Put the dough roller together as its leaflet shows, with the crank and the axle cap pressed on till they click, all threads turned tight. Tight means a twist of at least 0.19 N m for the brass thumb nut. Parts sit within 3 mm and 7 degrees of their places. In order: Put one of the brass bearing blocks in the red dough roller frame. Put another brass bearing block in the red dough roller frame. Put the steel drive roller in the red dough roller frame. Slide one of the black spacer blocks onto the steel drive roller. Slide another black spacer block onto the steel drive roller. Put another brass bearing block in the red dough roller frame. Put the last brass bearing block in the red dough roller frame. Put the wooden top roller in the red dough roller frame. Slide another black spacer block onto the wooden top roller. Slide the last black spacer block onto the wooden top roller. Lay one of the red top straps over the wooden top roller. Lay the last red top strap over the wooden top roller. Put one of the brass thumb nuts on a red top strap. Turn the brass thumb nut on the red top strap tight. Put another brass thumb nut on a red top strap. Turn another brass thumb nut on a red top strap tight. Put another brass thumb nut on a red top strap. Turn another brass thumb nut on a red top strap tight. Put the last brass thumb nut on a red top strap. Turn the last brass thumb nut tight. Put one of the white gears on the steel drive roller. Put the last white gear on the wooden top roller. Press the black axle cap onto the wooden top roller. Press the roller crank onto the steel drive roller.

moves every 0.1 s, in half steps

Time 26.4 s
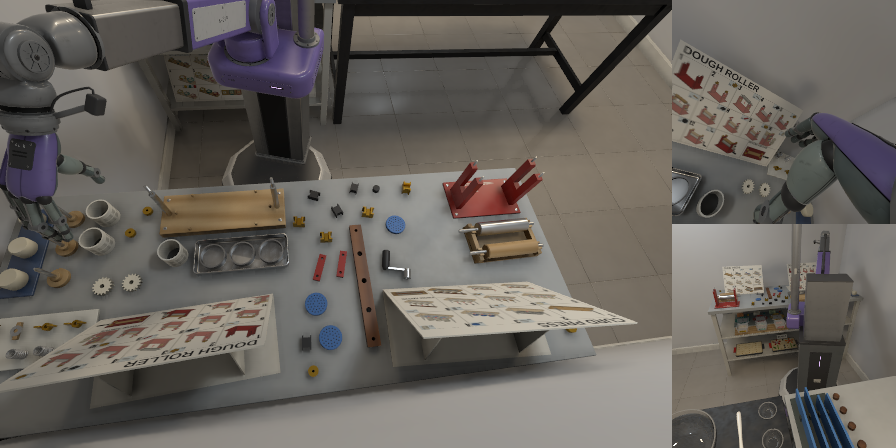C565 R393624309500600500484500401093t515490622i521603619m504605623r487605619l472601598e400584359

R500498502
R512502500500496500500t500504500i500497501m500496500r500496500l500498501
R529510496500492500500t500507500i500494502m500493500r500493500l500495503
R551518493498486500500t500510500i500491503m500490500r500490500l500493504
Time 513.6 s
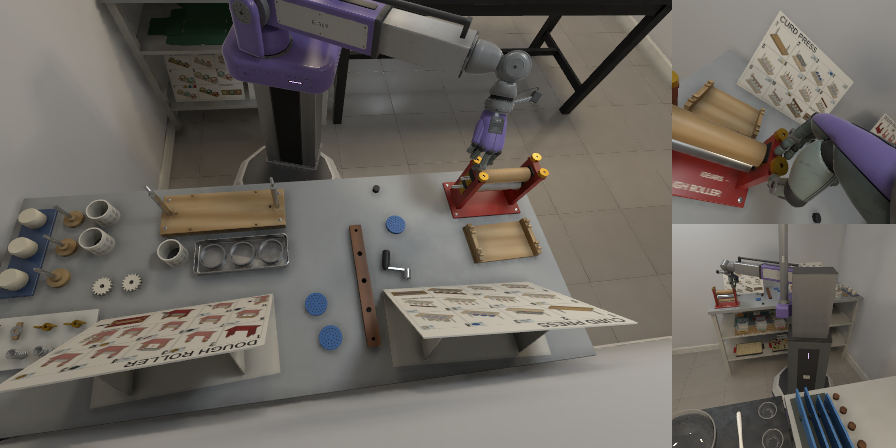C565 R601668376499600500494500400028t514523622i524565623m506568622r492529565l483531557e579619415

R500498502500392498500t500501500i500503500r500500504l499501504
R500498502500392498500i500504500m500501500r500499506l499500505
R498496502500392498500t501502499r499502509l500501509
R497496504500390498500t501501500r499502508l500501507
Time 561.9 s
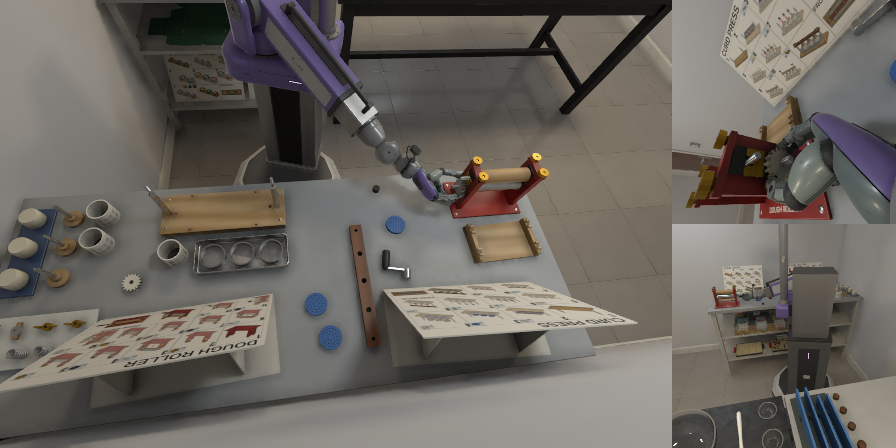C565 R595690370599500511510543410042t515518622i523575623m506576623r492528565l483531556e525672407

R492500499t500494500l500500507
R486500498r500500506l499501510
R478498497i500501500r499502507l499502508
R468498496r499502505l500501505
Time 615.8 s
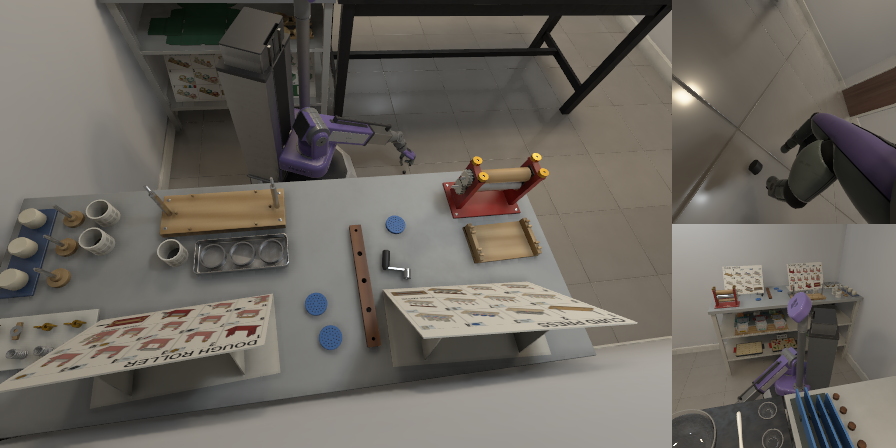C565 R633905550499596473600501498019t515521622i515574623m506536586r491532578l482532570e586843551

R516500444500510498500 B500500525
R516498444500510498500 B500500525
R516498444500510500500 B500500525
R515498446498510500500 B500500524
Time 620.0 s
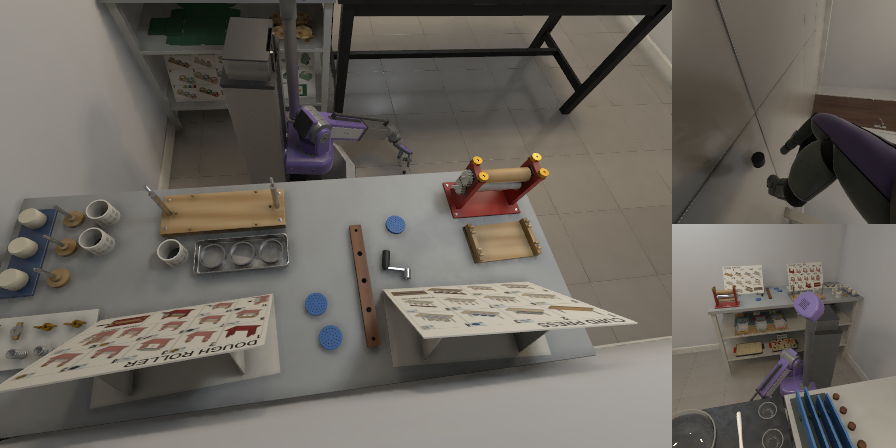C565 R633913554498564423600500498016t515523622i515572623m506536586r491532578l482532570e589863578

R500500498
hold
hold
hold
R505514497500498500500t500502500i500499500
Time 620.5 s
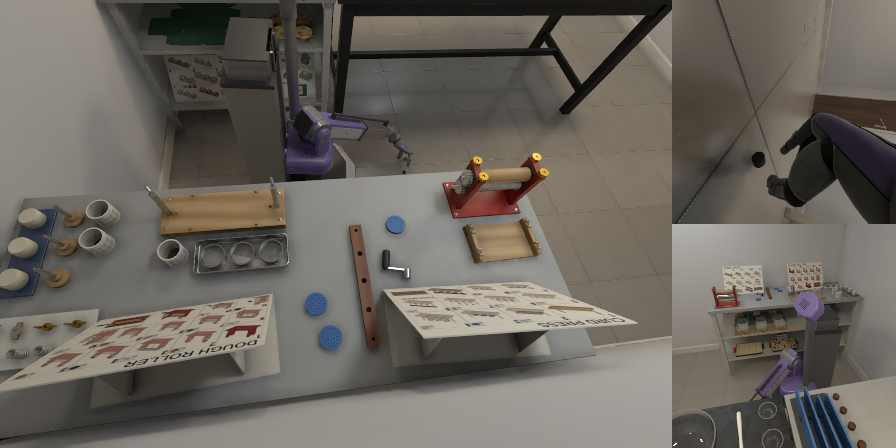C565 R633913554498564424600500498016t515523622i515572623m506536586r491532578l482532570e589864578

R509530493
R510538487500498500500
R506538483500498500500
R502530482500498500500
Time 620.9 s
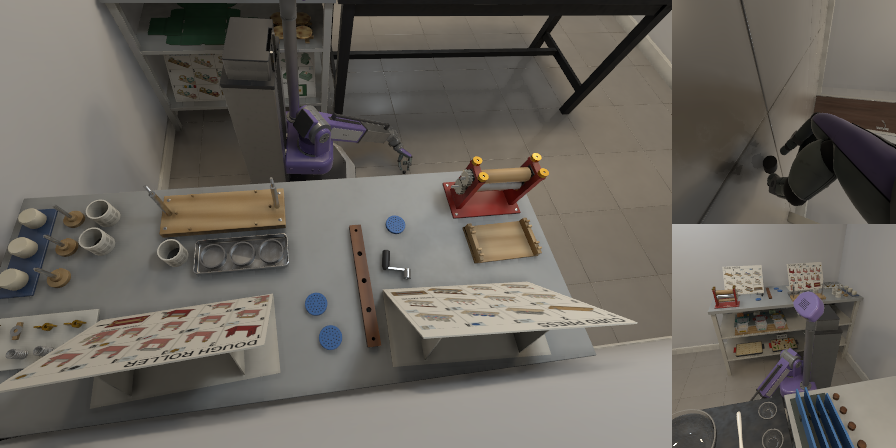C565 R635920551499564423600500499014t515524622i515571623m506536586r491532578l482532570e590870576

R500522484
R501510490
hold
R500498500
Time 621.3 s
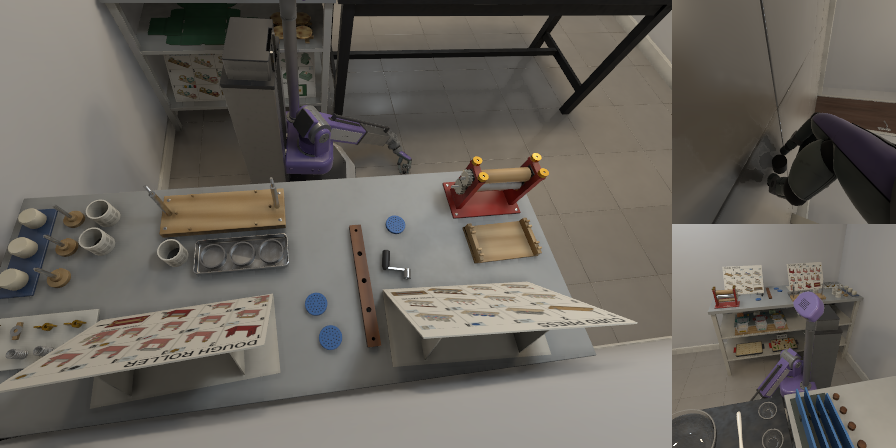C565 R635923549500564423600500500014t515525622i515571623m506536586r491532578l482532570e591873574

hold
R500498500
Rt500504499i500493499
Rt500505500i500492499
Rt500505500
Rt500504500i500499500
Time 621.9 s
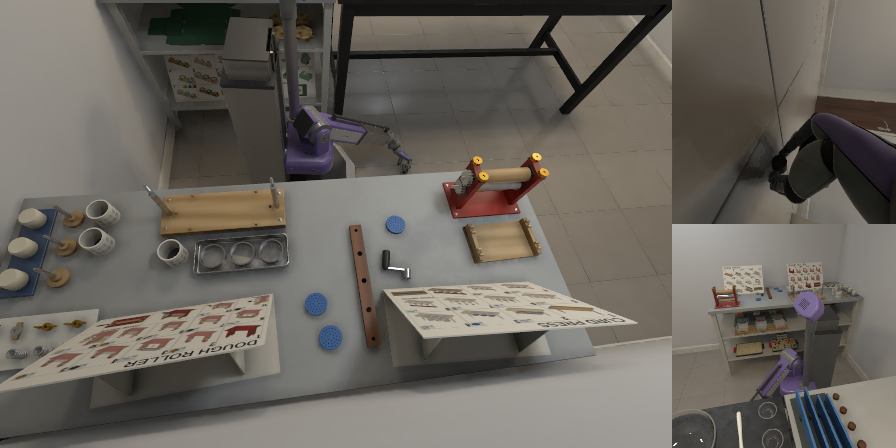C565 R635923549500564423600500500006t515529622i515564622m506536586r491532578l482532570e590873574

Rt500505500
Rt500505500i500499500
Rt500501500i500501500
Rt501505498i501494499m500500499r500499498l501500499
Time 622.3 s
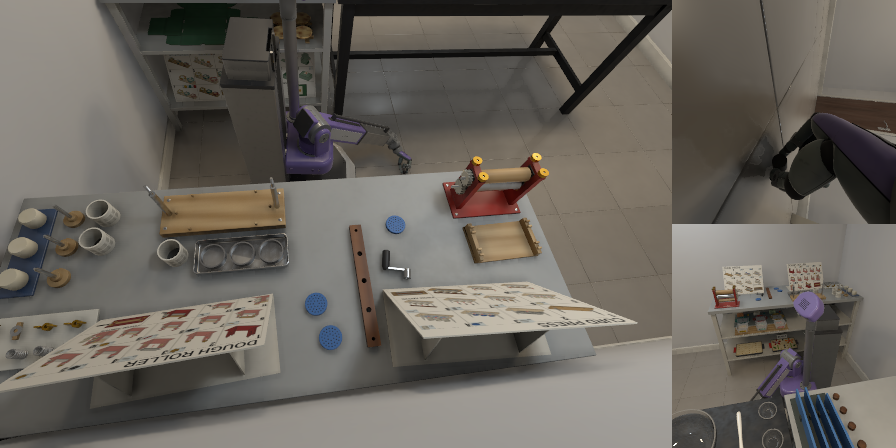C565 R635923549500564423600500500004t515532623i515566623m506536586r491532578l482532570e590873574

Rt501510496i502489498m500498496r501499496l501500497
Rt501513495i502486497m500498496l502499496
Rm500498496r500499496l502500496
Rt502513496i502486497m500498496r500499496l502500496
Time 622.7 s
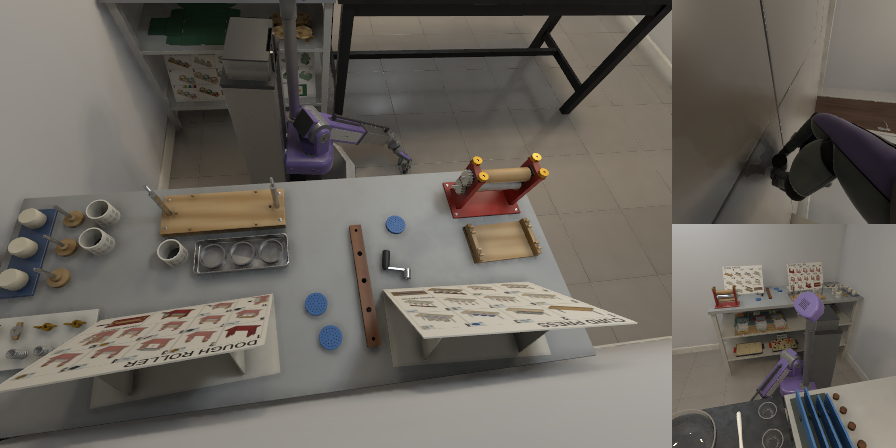C565 R635923549500564423600500500001t515533622i516564622m506535583r492531575l483531567e590873574

Rm501499496r500499496l501499496
Rm501499496r500499496l501499496
Rm500499496r500499496l500499496
R500496500t501515495i501488497m500499496r500499496
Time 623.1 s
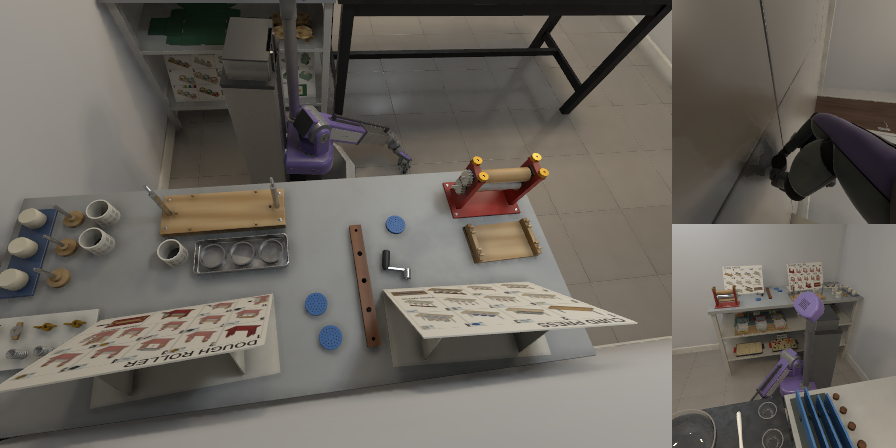C565 R635923549500564423600500500001t515532622i516562622m507533577r492529570l484530560e591873574

R500488500m500499496r500499496l500500498
R500476500t502515495m500499496r500499496l500501498
R500460500
R500448500m500500497r500500497
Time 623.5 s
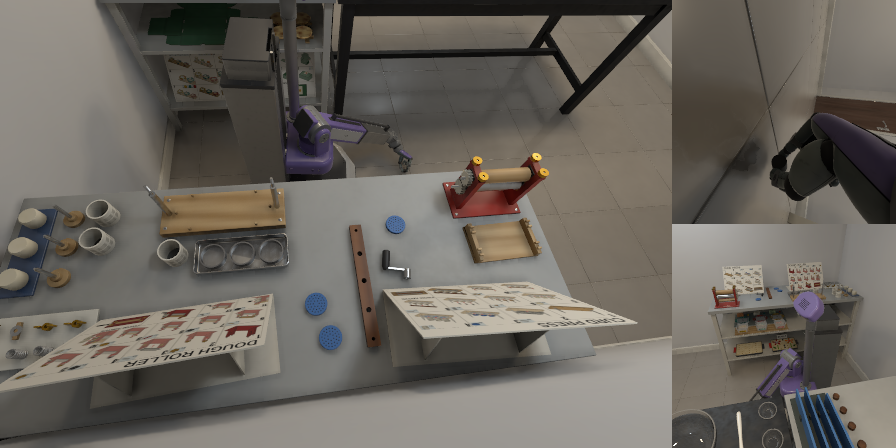C565 R635919549500564423600500500000t515532622i516562622m507532572r492528566l483531557e590869574

R500440500
R500436500
R500442500i502489497m500501499r500501498l501500500
R500452500
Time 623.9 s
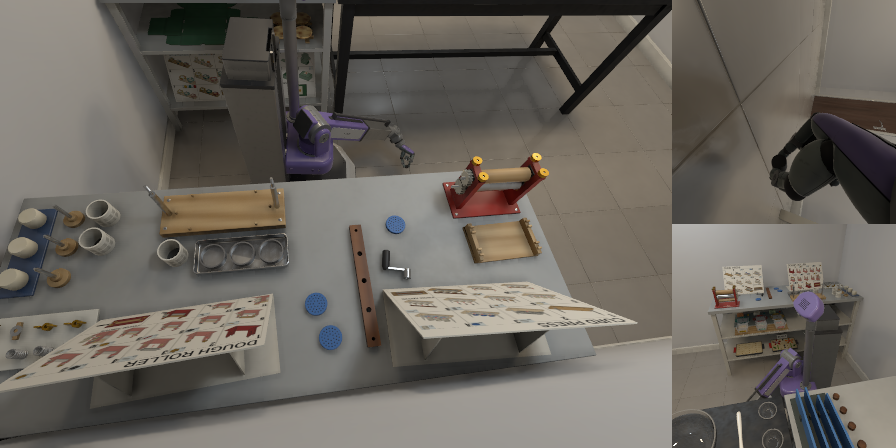C565 R635907549500564423600500500000t515532622i516562622m507532570r492528565l483531557e590858573

R500474498
R500490500
hold
R500498500
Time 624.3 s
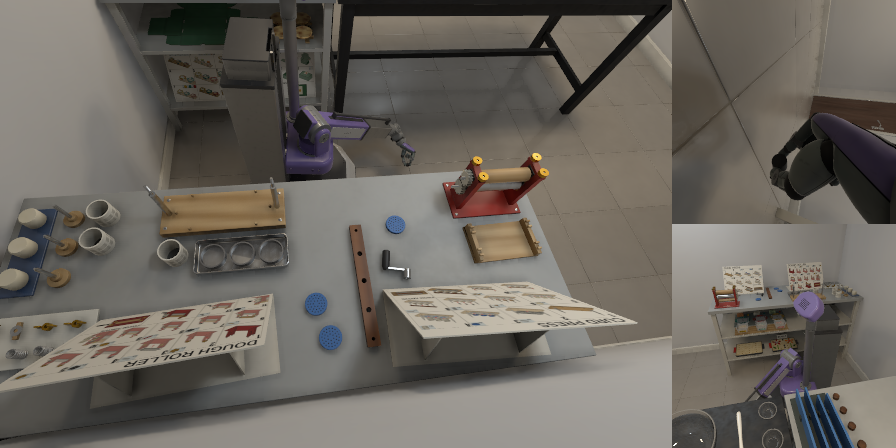C565 R635903549500564423600500500000t515533622i516563622m507533570r492529564l483531556e589855573

hold
R501492492504504503500
R503482480509510507500
R505466464518516513500
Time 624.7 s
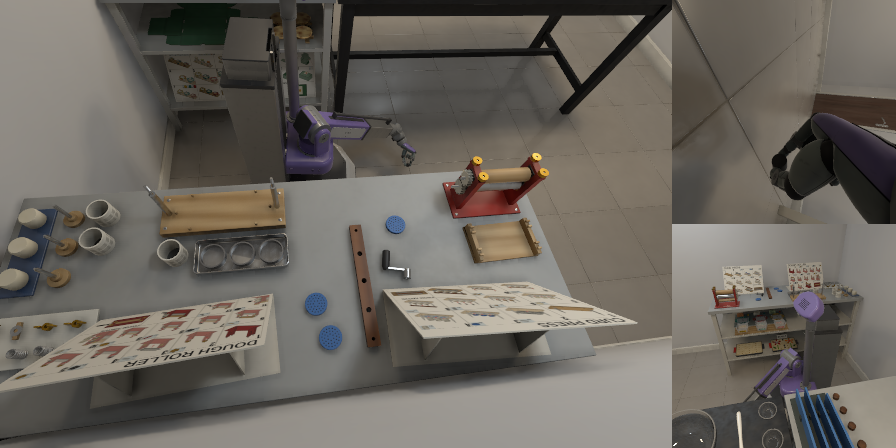C565 R635902547496566425600503496000t515533622i516563622m507533570r492529564l483531556e591852571

R504454454526520520500
R505438446535524523500
R507426446543526524500
R507414450550524521500
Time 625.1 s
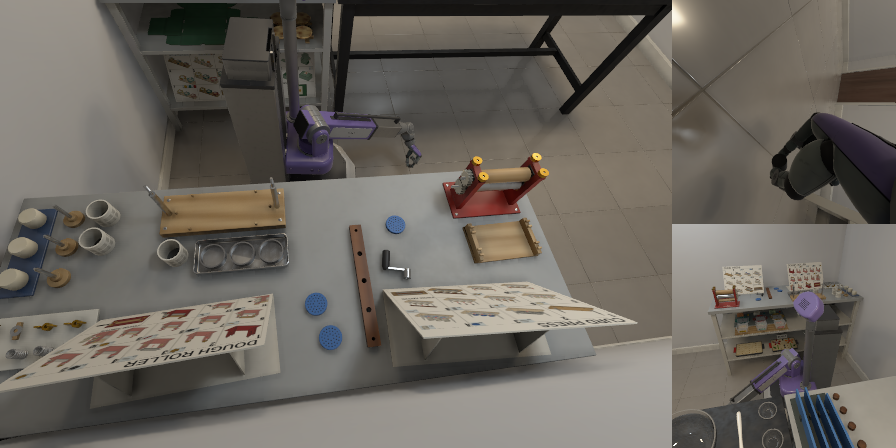C565 R635891538474580446596520483000t515533622i516563622m507533570r492529564l483531556e600833557

R508406455554520517500
R507398461557516512500
R511390465557512508500
R512384469556508502500
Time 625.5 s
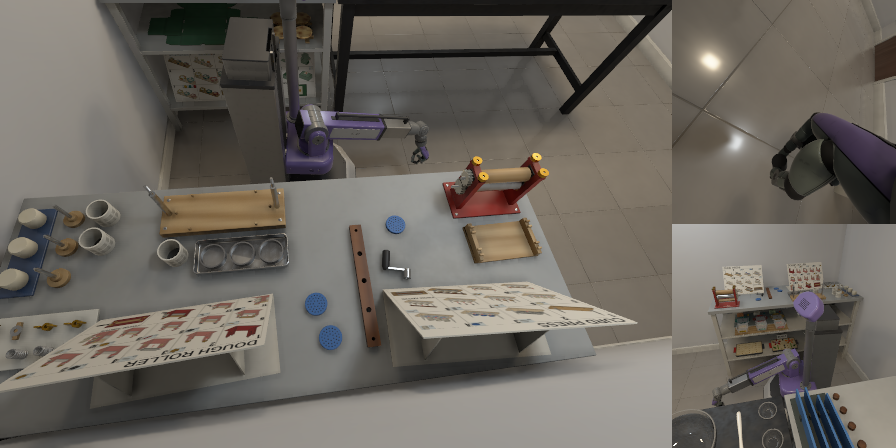C565 R636871531462591484592536484000t515533622i516563622m507533570r492529564l483531556e606808534

R512382471553504495500
R510382473550502491500
R509384475546500486500
R509382475545500484500
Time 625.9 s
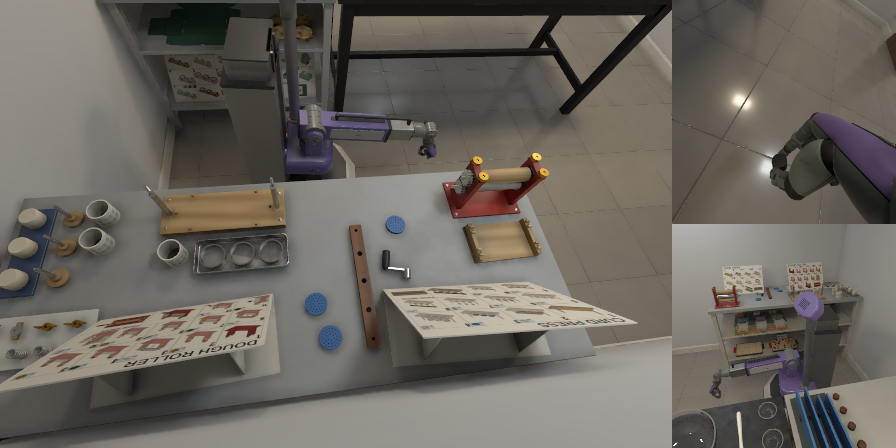C565 R639846527468593518594533495000t515533622i516563622m507533570r492529564l483531556e603788513

R507384475541498481500
R504384472537498479500
R500386472534498476500
R498392473532498476500
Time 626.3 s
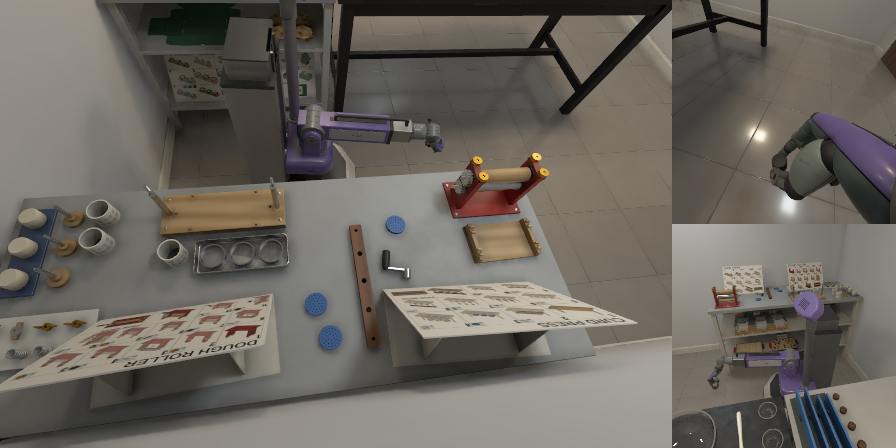C565 R640822522482589542598518504000t515533622i516563622m507533570r492529564l483531556e597774498

R497402475527498477500
R495420479521498481500
R494438483516498484500
R495460489512498489500
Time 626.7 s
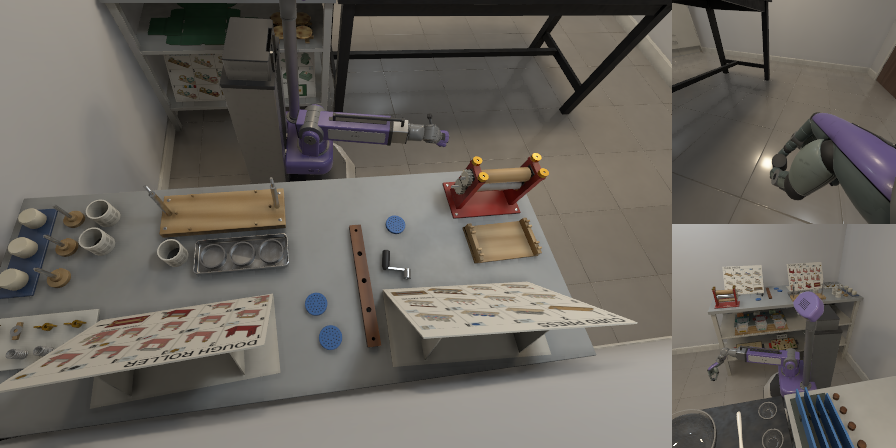C565 R640804518494583555600502507000t515533622i516563622m507533570r492529564l483531556e590766489

R499482494
hold
R500500500
hold
hold
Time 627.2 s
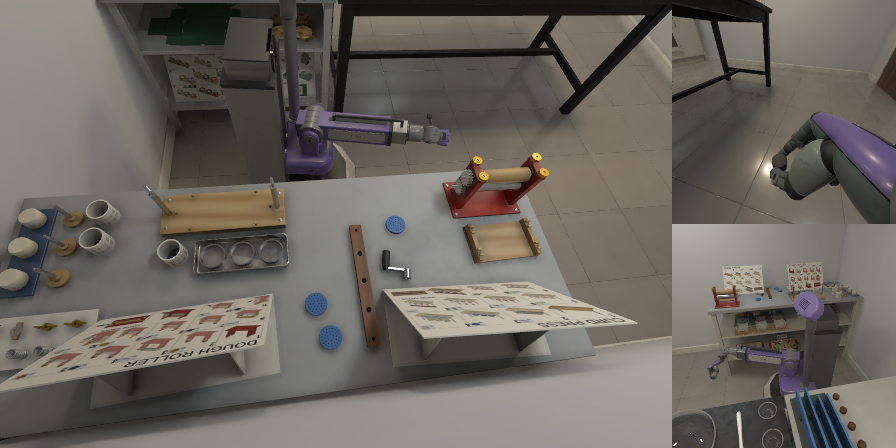C565 R640801517495582557600500508000t515533622i516563622m507533570r492529564l483531556e590765487

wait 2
R500494500
R500486500e500488500
R500478500e500478502
R498472498t503514495i501487497e498472500
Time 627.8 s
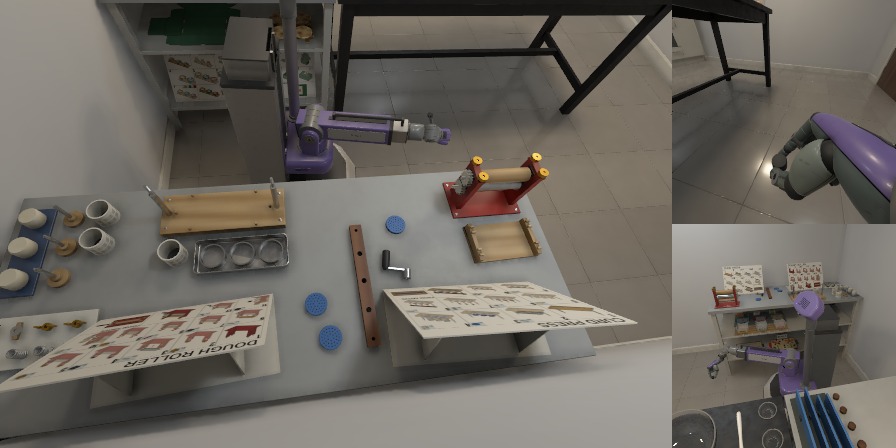C565 R640799517495582557600500508000t515533622i516563622m507533570r492529564l483531556e590763487

R498468498e498468500
R498460500e498462500
R500452500e500454502
R500448500e500450500
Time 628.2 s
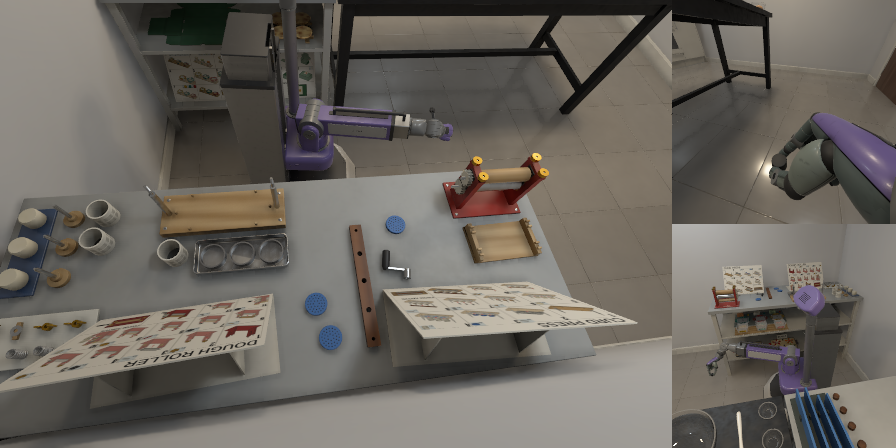C565 R640792517495582557600500508000t517533622i516563622m507533570r492529564l483531556e590755487

R500446500e500448500
R500448500e500450500
R500454498e500456500
R498464498e500466500
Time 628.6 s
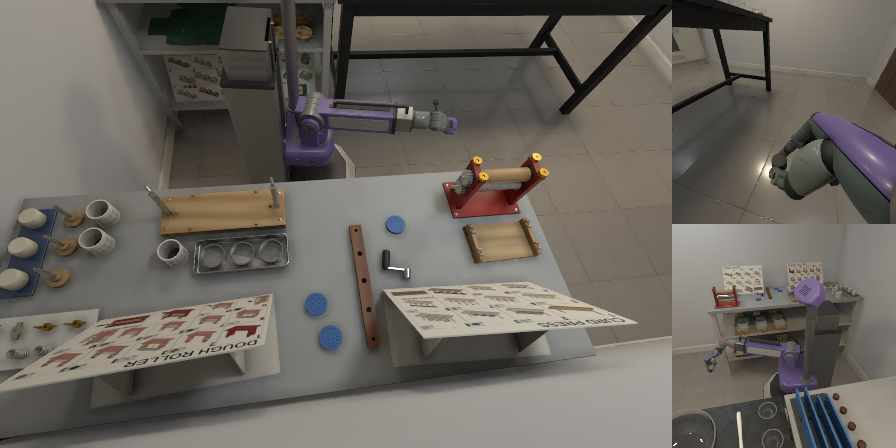C565 R640781517495582557600500508000t517533622i516563622m507533570r492529564l483531556e590745487

R498464500e498464500
R498456500e500458502
R500454500e500456500
R500458498t500513495e498458500
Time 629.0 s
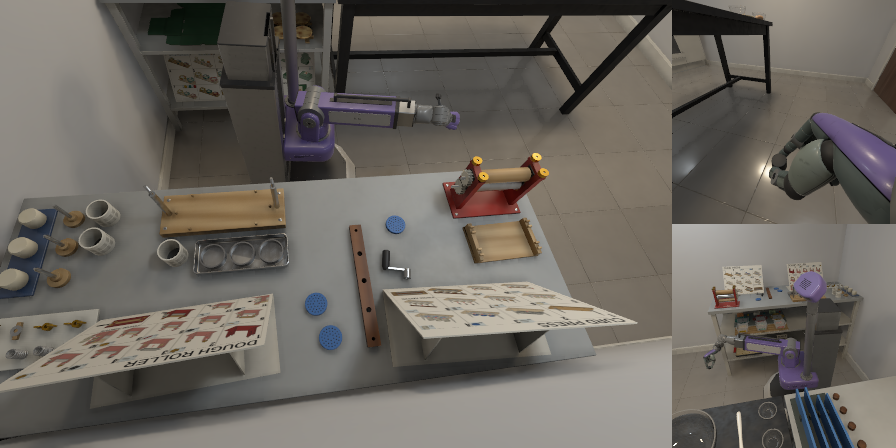C565 R640772517495582557600500508000t517533622i516563622m507533570r492529564l483531556e590736487

R500460500e500460500
R498456500e500458500
R498456500e500458500
R500454498e498454500
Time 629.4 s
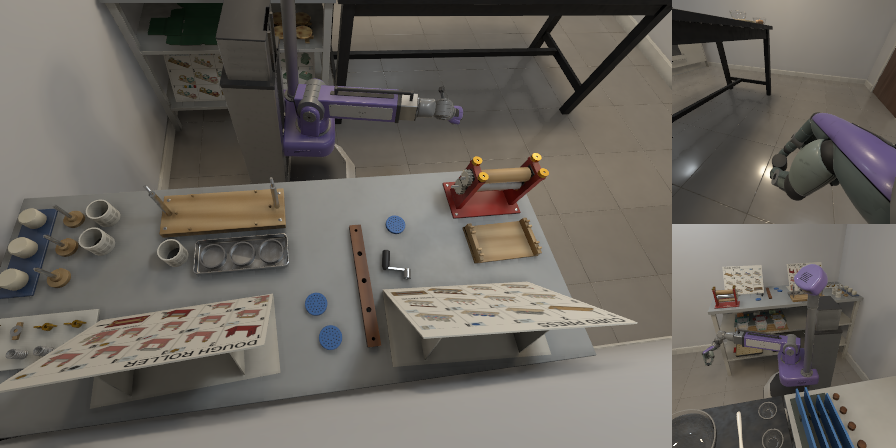C565 R640764517495582557600500508000t515533622i516563622m507533570r492529564l483531556e590728487

R500456498e498456500
R498460500e500462500
R498458500e500460502
R500458500e500460500
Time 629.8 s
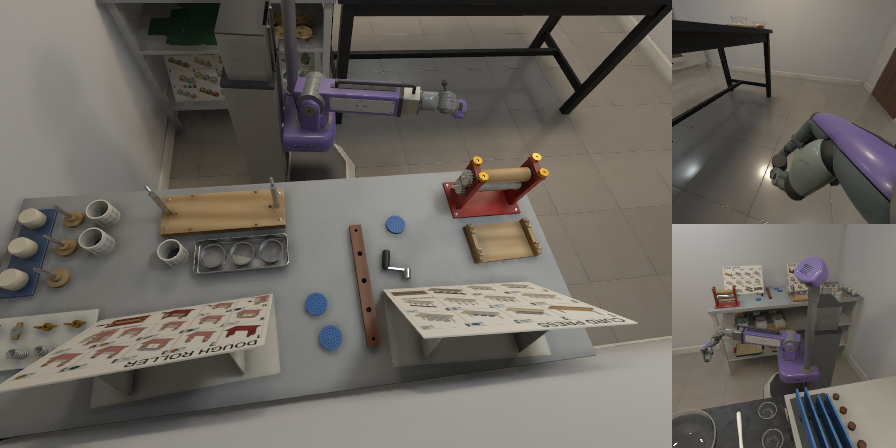C565 R640756517495582557600500508000t515533622i516563622m507533570r492529564l483531556e590719487

R500462500e500464500
R498468500e498468502
R498462498e498462500
R500458498e500458500
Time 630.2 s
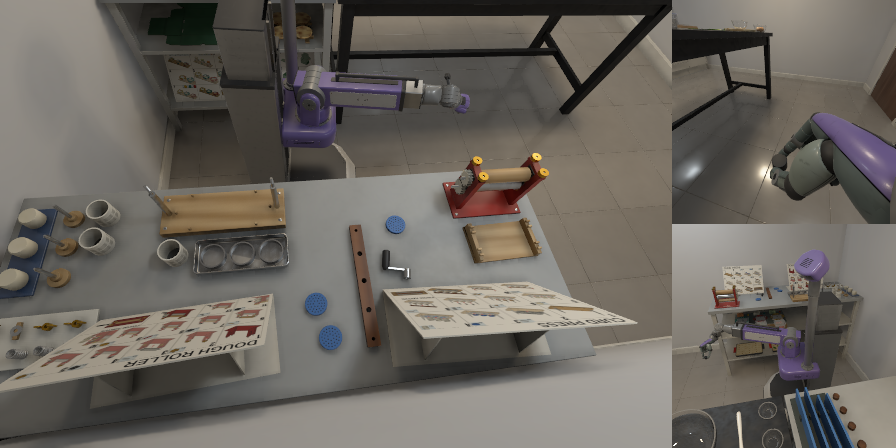C565 R640748517495582557600500508000t515533622i516563622m507533570r492529564l483531556e590712487

R500452500e500454500
R498458500e500460502
R498460500e500462500
R500456498e500458500
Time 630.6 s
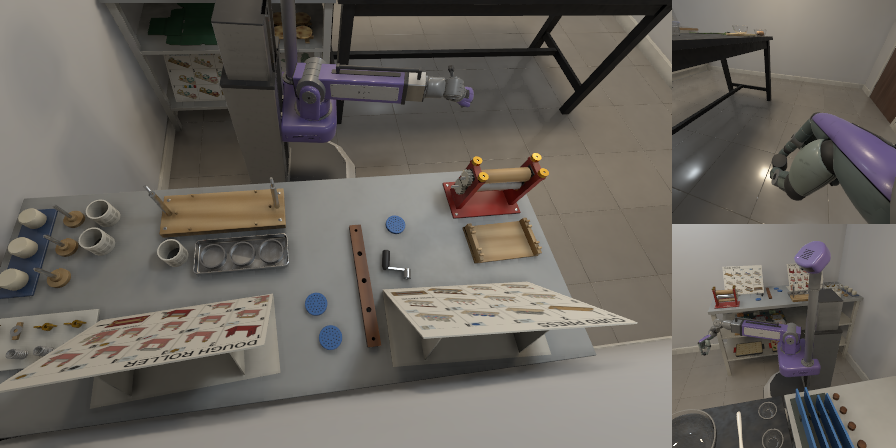C565 R640739517495582557600500508000t515533622i516563622m507533570r492529564l483531556e590703487

R500462498e500464500
R498472500e498472500
R498466500e498466502
R498460500e500462500
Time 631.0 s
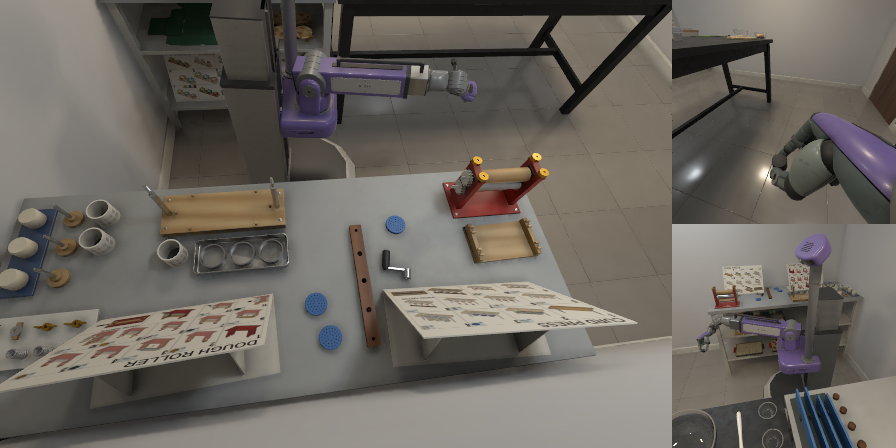C565 R640732517495582557600500508000t515533622i516563622m507533570r492529564l483531556e590696487

R500458498e500458502
R500458500e500458500
R498454500e500456500
R498452500e498454500
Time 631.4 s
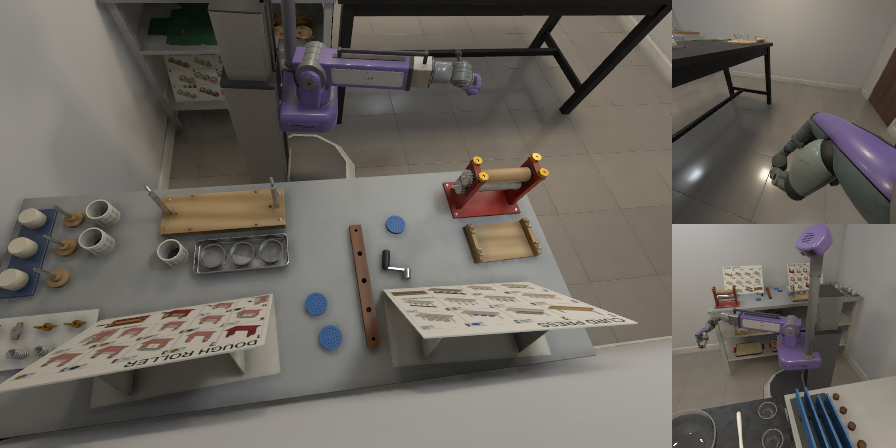C565 R640723517495582557600500508000t515533622i516563622m507533570r492529564l483531556e590687487

R498458498e500460500
R500460498e500460502
R500458500e500458500
R498454500e500456500
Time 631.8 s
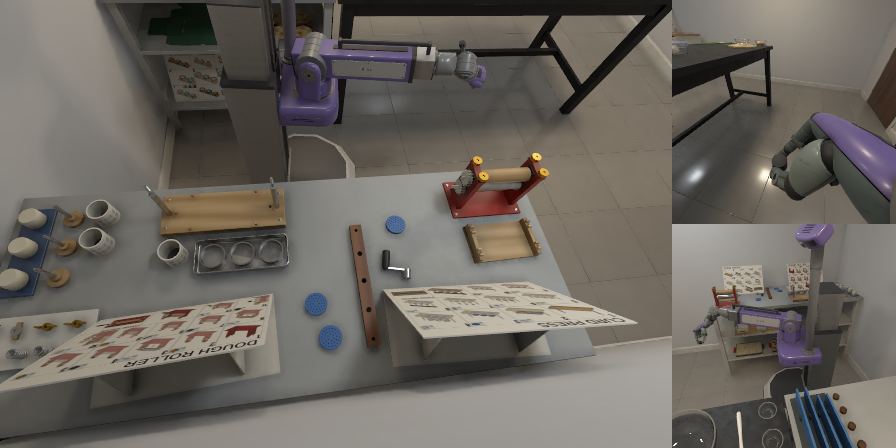C565 R640714517495582557600500508000t515533622i516563622m507533570r492529564l483531556e590678487

R498454500e498454500
R498456498e498456500
R500462498e500462500
R498466498e498466500
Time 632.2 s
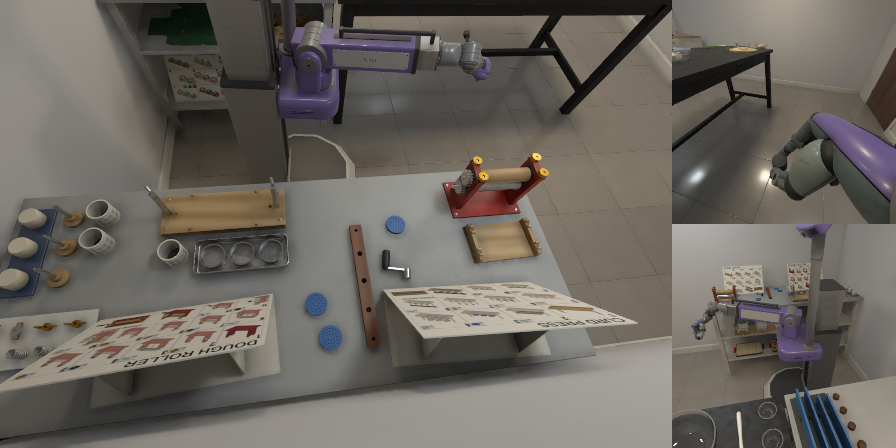C565 R640705517495582557600500508000t515533622i516563622m507533570r492529564l483531556e590669487

R498474500e498474502
R498480500e498480502
R500490500
hold
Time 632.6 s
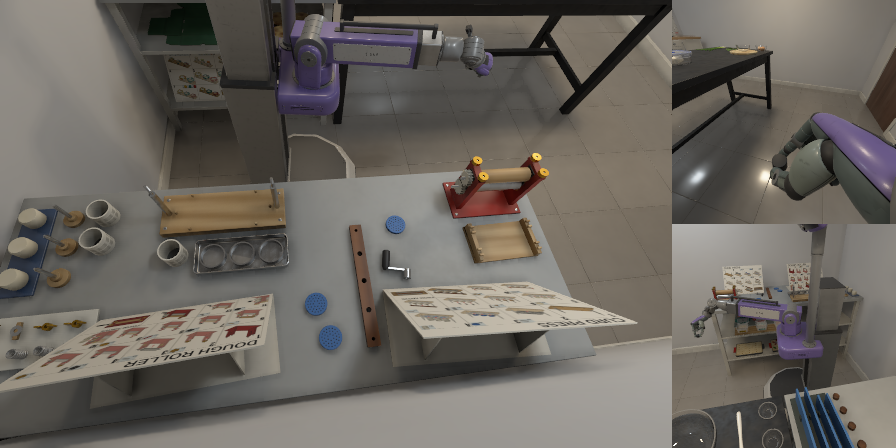C565 R640702517495582557600500508000t515533622i516563622m507533570r492529564l483531556e590666487

hold
hold
hold
R498494498
R498488498e500490500
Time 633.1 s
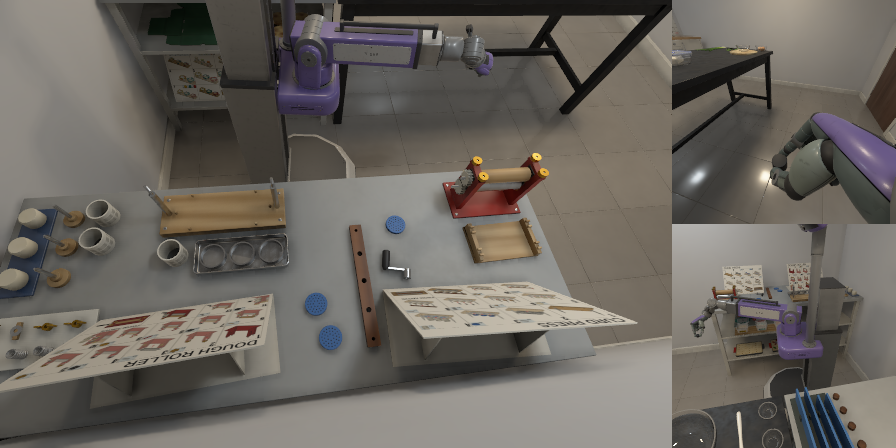C565 R640701517495582557600500508000t515533622i516563622m507533570r492529564l483531556e590665487

R498478500e500480500
R498468500e500470502
R498458500e498460500
R500452498e500454500
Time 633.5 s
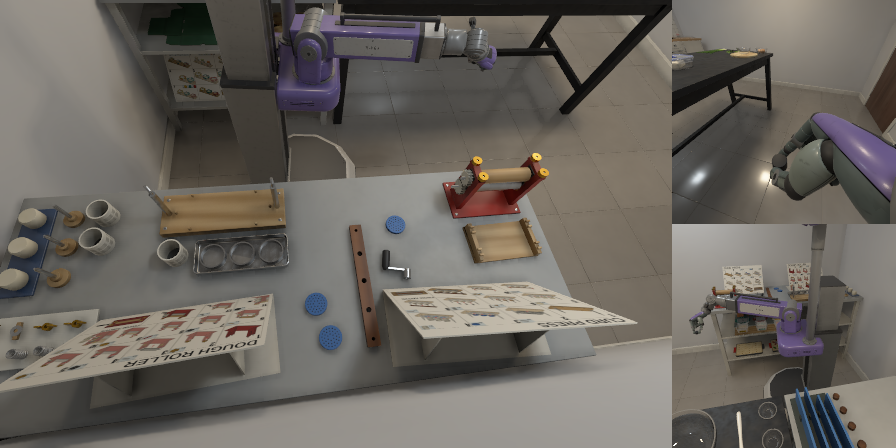C565 R640695517495582557600500508000t515533622i516563622m507533570r492529564l483531556e590659487

R500454498e500456500
R498462498e500464500
R498460500e498462500
R498464500e500466500
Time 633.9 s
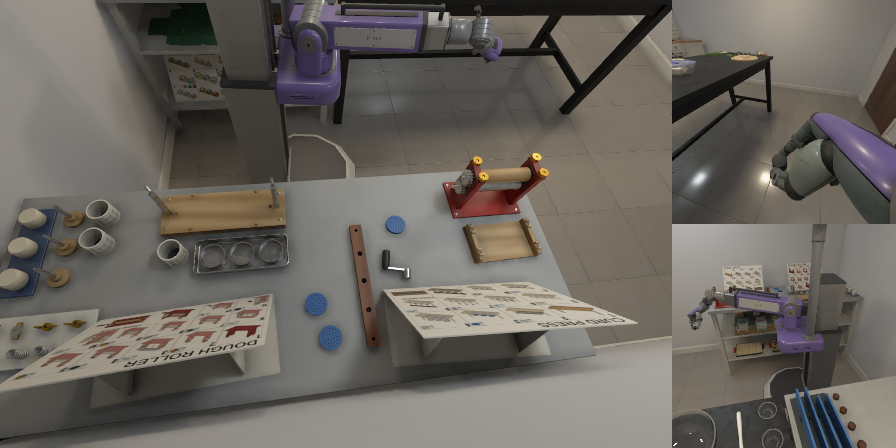C565 R640686517495582557600500508000t515533622i516563622m507533570r492529564l483531556e590651487

R498462500e500462500
R498458498e500458500
R500454498e500454500
R500452498e502454500
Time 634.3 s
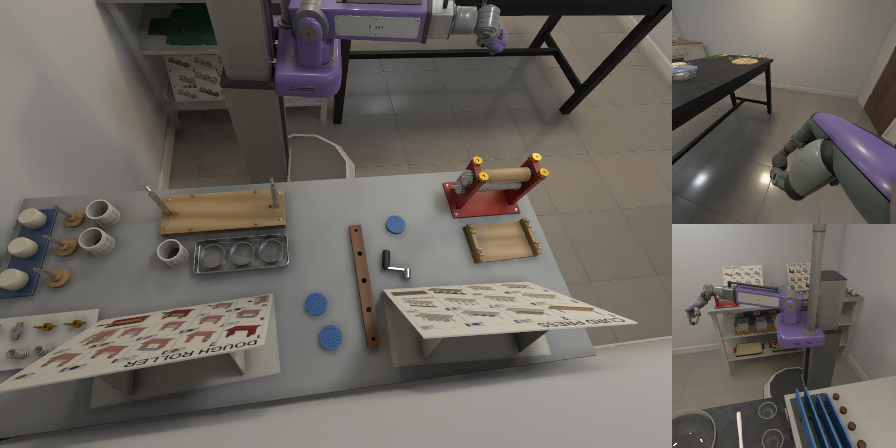C565 R640677517495582557600500508000t515533622i516563622m507533570r492529564l483531556e590642487

R498452500e500454500
R498454500e498454502
R498452500e500454502
R498456498e500458500
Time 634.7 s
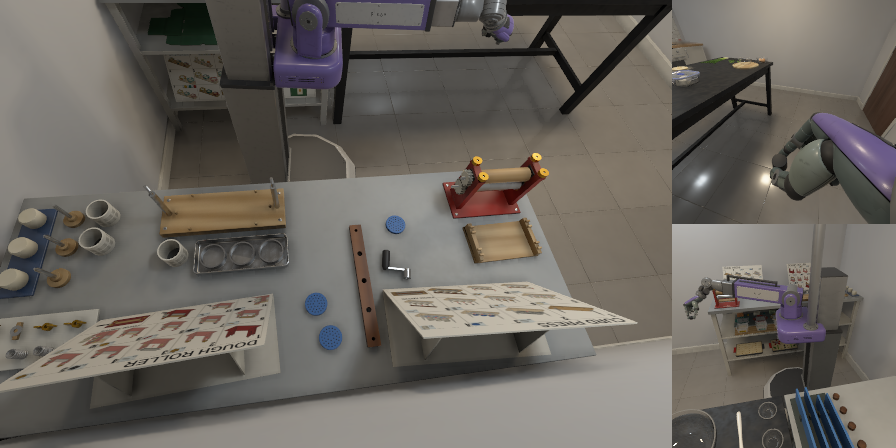C565 R640668517495582557600500508000t515533622i516563622m507533570r492529564l483531556e590633487

R498458498e500460500
R500460500e500460502
R500456500e500458500
R498462498e500464500
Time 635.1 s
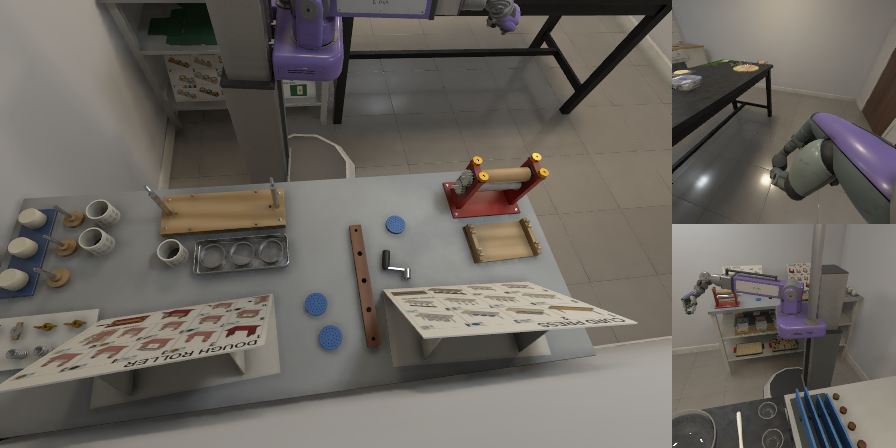C565 R640659517495582557600500508000t515533622i516563622m507533570r492529564l483531556e590624487

R498464498e498464500
R498464500e498464500
R498466500e498466502
R498478500e498476500
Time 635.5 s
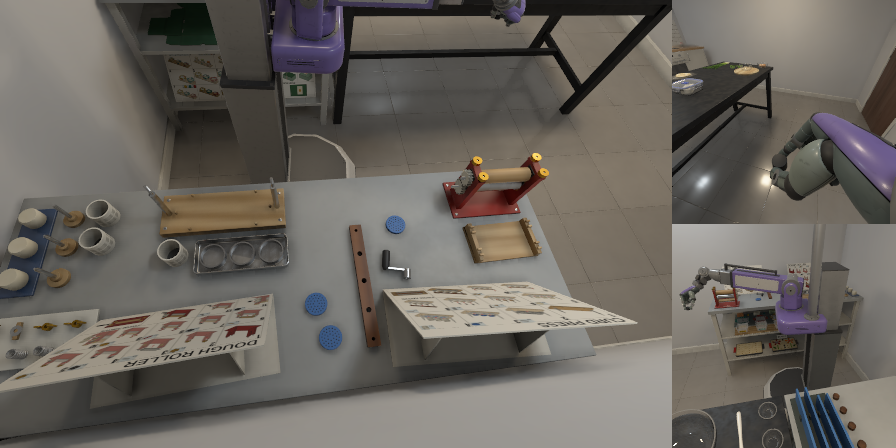C565 R640653517495582557600500508000t515533622i516563622m507533570r492529564l483531556e590617487

R498490498
hold
hold
hold
hold
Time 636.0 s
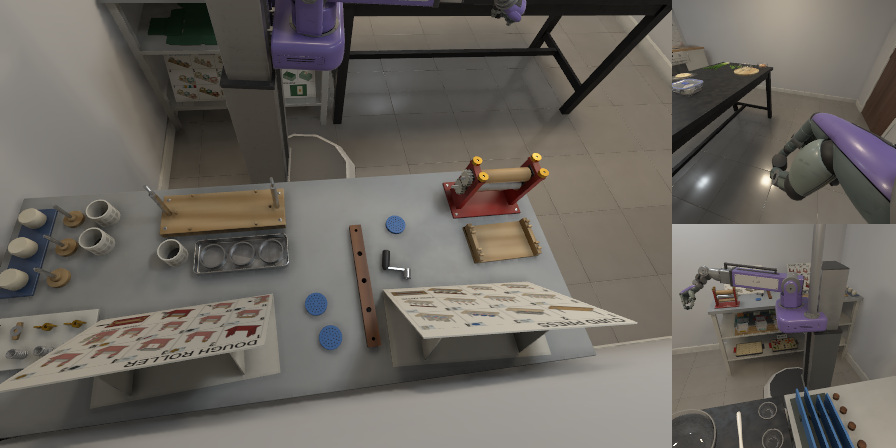C565 R640652517495582557600500508000t515533622i516563622m507533570r492529564l483531556e590616487

hold
B500500498
B500500492
B500500483
B500500474
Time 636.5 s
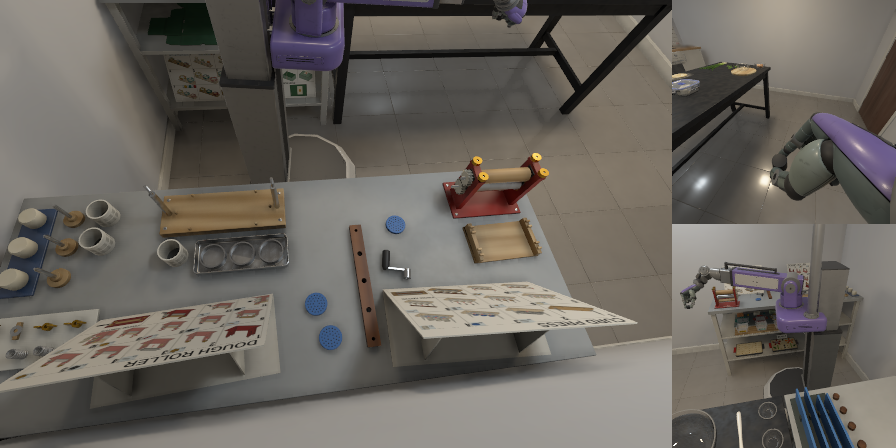C565 R640652513497582557600500505000t515533622i516563622m507533570r492529564l483531556e589616484

B500500465
B500500457
B500500449
B500500442
